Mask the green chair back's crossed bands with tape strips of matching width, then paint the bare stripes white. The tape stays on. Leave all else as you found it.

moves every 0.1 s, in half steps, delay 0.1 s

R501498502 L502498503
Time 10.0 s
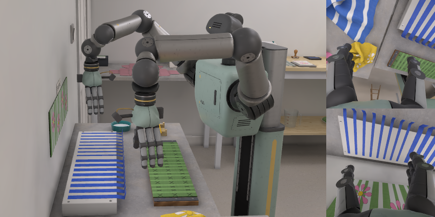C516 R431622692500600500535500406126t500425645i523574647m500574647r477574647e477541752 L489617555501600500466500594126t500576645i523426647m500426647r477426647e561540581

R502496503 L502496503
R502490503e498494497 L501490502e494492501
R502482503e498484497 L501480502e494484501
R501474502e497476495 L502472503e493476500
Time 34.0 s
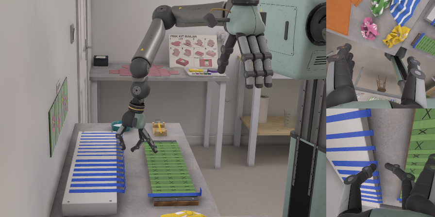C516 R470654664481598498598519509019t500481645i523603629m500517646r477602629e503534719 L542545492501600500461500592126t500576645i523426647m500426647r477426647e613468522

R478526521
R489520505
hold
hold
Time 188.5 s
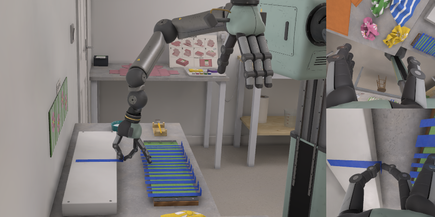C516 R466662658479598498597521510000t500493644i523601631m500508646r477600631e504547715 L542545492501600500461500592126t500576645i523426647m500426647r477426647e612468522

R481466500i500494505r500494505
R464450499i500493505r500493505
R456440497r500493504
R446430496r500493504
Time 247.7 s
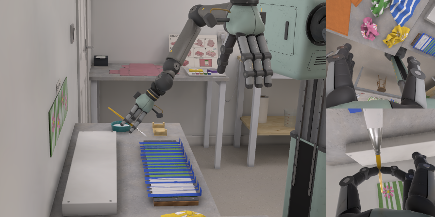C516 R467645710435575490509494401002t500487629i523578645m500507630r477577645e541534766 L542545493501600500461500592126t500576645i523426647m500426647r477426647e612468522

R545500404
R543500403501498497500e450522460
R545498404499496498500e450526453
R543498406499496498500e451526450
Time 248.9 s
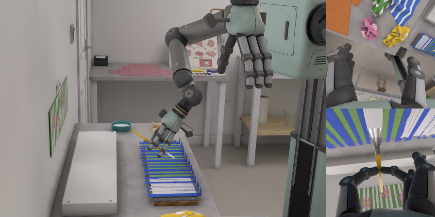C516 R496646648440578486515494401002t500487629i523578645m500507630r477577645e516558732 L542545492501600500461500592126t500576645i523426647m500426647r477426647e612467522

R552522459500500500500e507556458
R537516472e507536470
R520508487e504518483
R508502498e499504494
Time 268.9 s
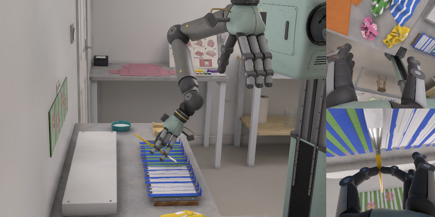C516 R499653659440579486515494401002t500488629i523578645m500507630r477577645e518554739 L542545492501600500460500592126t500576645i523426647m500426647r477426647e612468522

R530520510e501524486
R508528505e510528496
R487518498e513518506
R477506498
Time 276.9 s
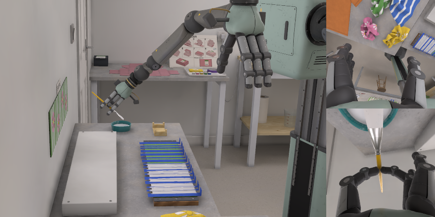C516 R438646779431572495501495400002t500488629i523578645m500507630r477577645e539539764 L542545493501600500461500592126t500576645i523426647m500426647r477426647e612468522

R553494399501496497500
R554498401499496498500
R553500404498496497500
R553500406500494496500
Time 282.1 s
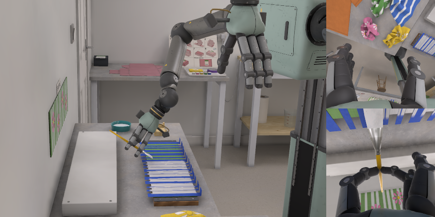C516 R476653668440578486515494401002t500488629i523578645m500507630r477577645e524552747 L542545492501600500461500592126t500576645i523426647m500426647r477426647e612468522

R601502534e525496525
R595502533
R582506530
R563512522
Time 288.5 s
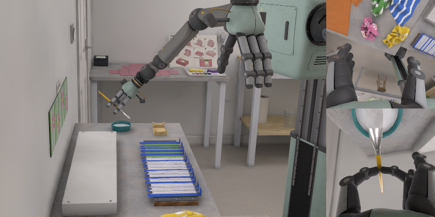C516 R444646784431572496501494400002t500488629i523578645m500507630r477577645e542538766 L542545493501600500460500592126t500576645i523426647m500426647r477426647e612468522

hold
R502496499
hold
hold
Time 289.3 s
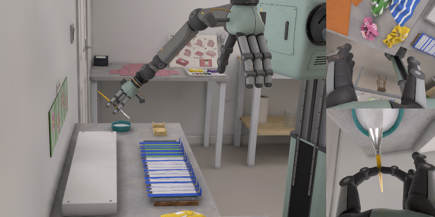C516 R442646785430572496501495400002t500488629i523578645m500507630r477577645e541539765 L542545493501600500461500592126t500576645i523426647m500426647r477426647e612468522

R461540505
R483548503
R497540499
R504522500
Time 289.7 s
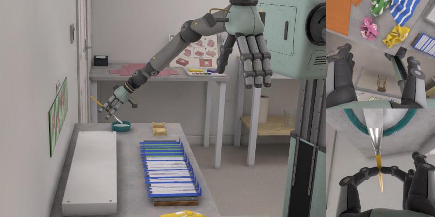C516 R434654786431572495501494400002t500488629i523578645m500507630r477577645e533552756 L542545493501600500461500592126t500576645i523426647m500426647r477426647e612468522

hold
hold
R502494499
R502484499
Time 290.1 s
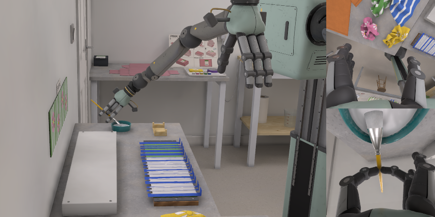C516 R435657786430572496501494400002t500488629i523578645m500507630r477577645e533556754 L542545493501600500460500592126t500576645i523426647m500426647r477426647e612468522

R502472499
R503466501
R503468498
R503474498
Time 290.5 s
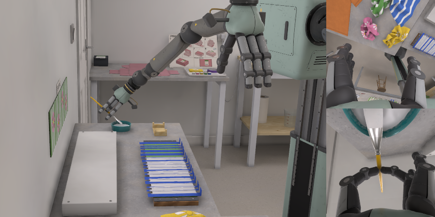C516 R434653787430572496501495400002t500488629i523578645m500507630r477577645e534551757 L542545493501600500461500592126t500576645i523426647m500426647r477426647e612468522

R503480498
R503484498
R502486496
R506482482
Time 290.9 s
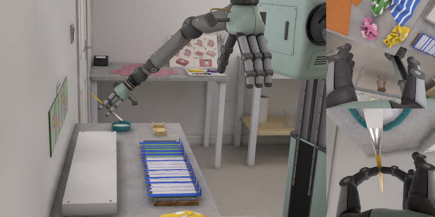C516 R435649786430572496500495400002t500488629i523578645m500507630r477577645e535546759 L542545493501600500460500592126t500576645i523426647m500426647r477426647e612468522

R513476464
R528474438500498500500
R542480420499496498500
R553488411501494497500
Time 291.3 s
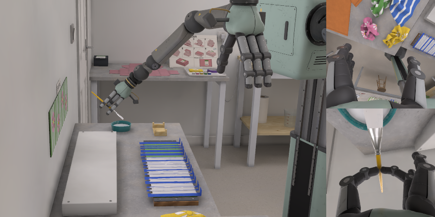C516 R437646779431572496501495400002t500488629i523578645m500507630r477577645e539539764 L542545493501600500461500592126t500576645i523426647m500426647r477426647e612468522

R558494408501494497500
R558498408498496497500
R558500408498496497500
R560500407501494497500
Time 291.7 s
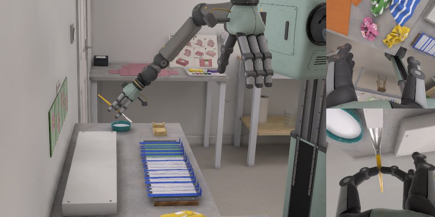C516 R449644759432573493504495400002t500488629i523578645m500507630r477577645e546532769 L542545493501600500460500592126t500576645i523426647m500426647r477426647e612468522

R559498409501494497500
R559498409500494496500
R559498409
R559498409499496498500
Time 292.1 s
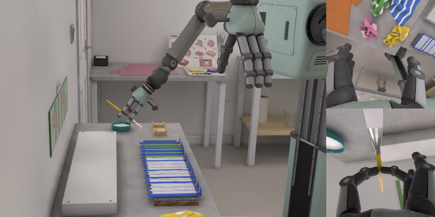C516 R462645739435575491508495400002t500488629i523578645m500507630r477577645e549529771 L542545493501600500461500592126t500576645i523426647m500426647r477426647e612468522

R559500409498494497500
R558500410500494496500
R558498410501496497500
R559498409501496497500
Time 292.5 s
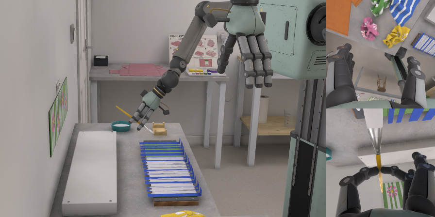C516 R474645720437577489511494401002t500488629i523578645m500507630r477577645e549530770 L542545492501600500461500592126t500576645i523426647m500426647r477426647e612468522

R561500408500494496500
R560504414
R562510422499496498500e464534475
R565518430e458536470
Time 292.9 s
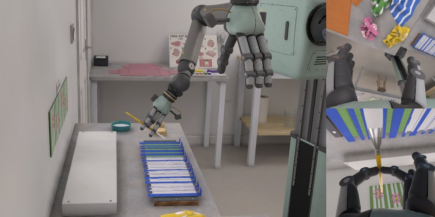C516 R487645700439578487514494401002t500488629i523578645m500507630r477577645e544535768 L542545492501600500460500592126t500576645i523426647m500426647r477426647e612468522

R557520444e463546466
R554524458
R542518469
R524508483
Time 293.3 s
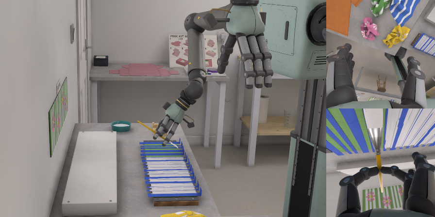C516 R500650687440579486515494401002t500488629i523578645m500507630r477577645e537544761 L542545492501600500461500592126t500576645i523426647m500426647r477426647e612468522

R510502496
hold
hold
hold
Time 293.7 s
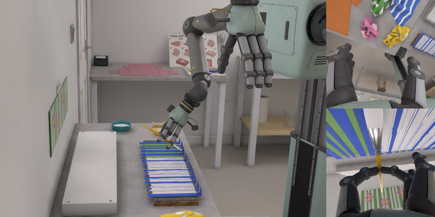C516 R503651685440578486516494401002t500488629i523578645m500507630r477577645e536547760 L542545492501600500461500592126t500576645i523426647m500426647r477426647e612468522

hold
hold
R512510500
R520522502500502500500
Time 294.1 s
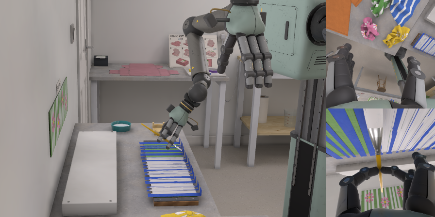C516 R502651685440578485516494401002t500488629i523578645m500507630r477577645e536547760 L542545492501600500460500592126t500576645i523426647m500426647r477426647e612468522

R514530501
R500528500
R487518498
R476506499
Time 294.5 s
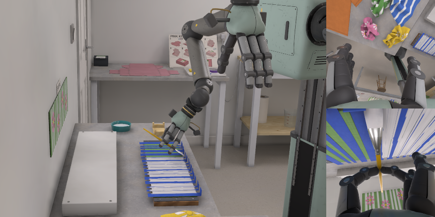C516 R505657685440579486515494401002t500488629i523578645m500507630r477577645e534551757 L542545492501600500460500592126t500576645i523426647m500426647r477426647e612468522

R462498495
R450498495
R442498493
R437498494
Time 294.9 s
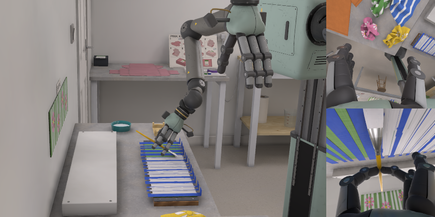C516 R496658684440578486515494401002t500488629i523578645m500507630r477577645e533550756 L542545492501600500461500592126t500576645i523426647m500426647r477426647e612468522

R437498494e480490487
R435498493
R436498492
R437498494
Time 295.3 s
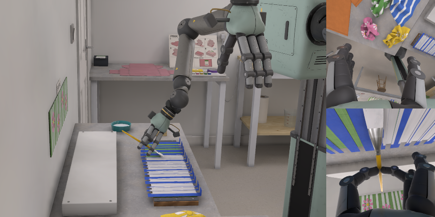C516 R482658683440578486515494401002t500488629i523578645m500507630r477577645e529548754 L542545492501600500461500592126t500576645i523426647m500426647r477426647e612468522

R437496494
R440496495
R453498496
R469494496
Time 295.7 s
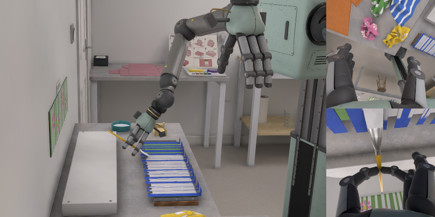C516 R468658681440578486515494401002t500488629i523578645m500507630r477577645e526549750 L542545492501600500461500592126t500576645i523426647m500426647r477426647e612468522

R493478500
R515464505
R553470517
R586484529
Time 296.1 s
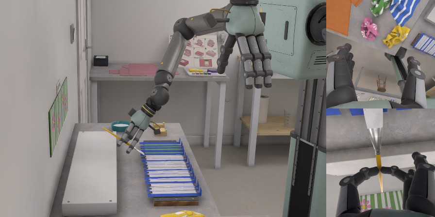C516 R465654681440579486515494401002t500488629i523578645m500507630r477577645e526547751 L542545492501600500461500592126t500576645i523426647m500426647r477426647e612468522

R603496538e537482538
R603500538e534484533
R600502537
R599506535
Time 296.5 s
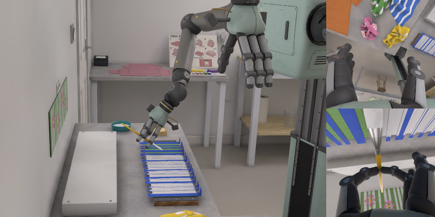C516 R485652688440578486515494401002t500488629i523578645m500507630r477577645e534543759 L543545493501600500460500592126t500576645i523426647m500426647r477426647e612468522

R582506530
R563510522
R533520512
R507528503
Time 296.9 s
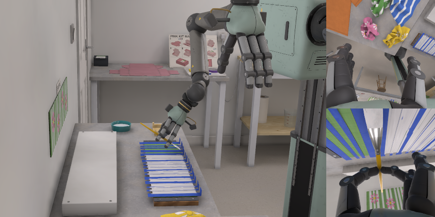C516 R503654695440579486515494401002t500488629i523578645m500507630r477577645e540543763 L542545492501600500460500592126t500576645i523426647m500426647r477426647e612468522

R486520497
R475508497
R462498495
R450496495
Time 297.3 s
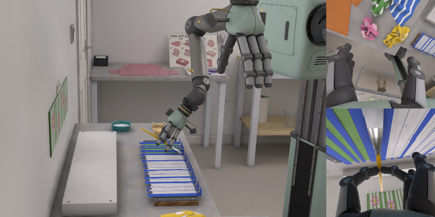C516 R501658695440579486515494401002t500488629i523578645m500507630r477577645e538546762 L542545492501600500461500592126t500576645i523426647m500426647r477426647e612468522

R440496495
R437500494
R436500492
R436498492e478500483
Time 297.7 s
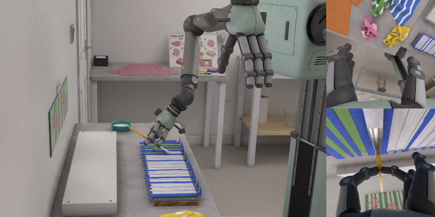C516 R488658694440578486515494401002t500488629i523578645m500507630r477577645e536545760 L542545492501600500461500592126t500576645i523426647m500426647r477426647e612468522

R435496493e474496481
R437496494
R437498494
R440498495
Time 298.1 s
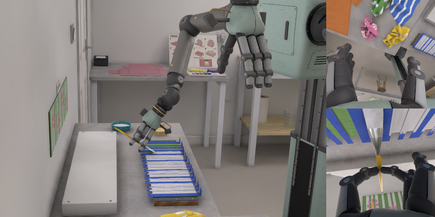C516 R473658692440578486515494401002t500488629i523578645m500507630r477577645e531545757 L542545492501600500461500592126t500576645i523426647m500426647r477426647e612468522

R452496494
R472494496
R492478498
R510466501
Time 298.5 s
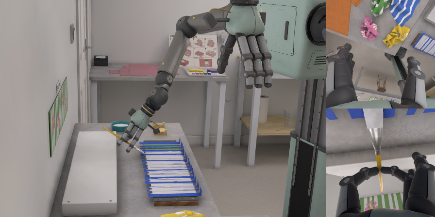C516 R463658691440579486514494401002t500488629i523578645m500507630r477577645e528546754 L542545492501600500461500592126t500576645i523426647m500426647r477426647e612468522

R511474503
R506488501
hold
hold
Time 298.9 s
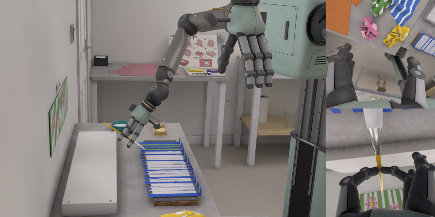C516 R464653691440578486515494401002t500488629i523578645m500507630r477577645e529543756 L543545492501600500460500592126t500576645i523426647m500426647r477426647e612468522

hold
hold
hold
R504500502
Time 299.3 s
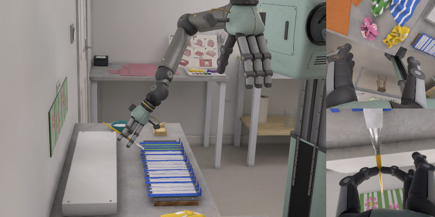C516 R464653691440578486515494401002t500488629i523578645m500507630r477577645e529543756 L542545492501600500461500592126t500576645i523426647m500426647r477426647e612468522

hold
hold
hold
R512484504500506504500
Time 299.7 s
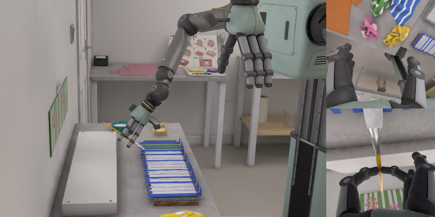C516 R464653691440578486515494401002t500488629i523578645m500507630r477577645e530543756 L542545492501600500460500592126t500576645i523426647m500426647r477426647e612468522

R525468513501512509500
R533454531499518514500
R531450551498520515500
R511466578499514510500
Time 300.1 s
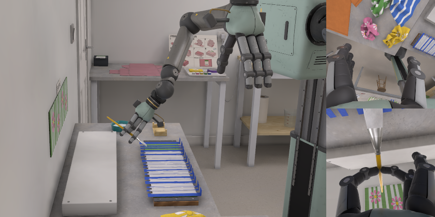C516 R468647694434575491507494400002t500488629i523578645m500507630r477577645e533541759 L542545492501600500461500592126t500576645i523426647m500426647r477426647e612468522

R483490595500506504500
R469502606
R469504606
R470502603
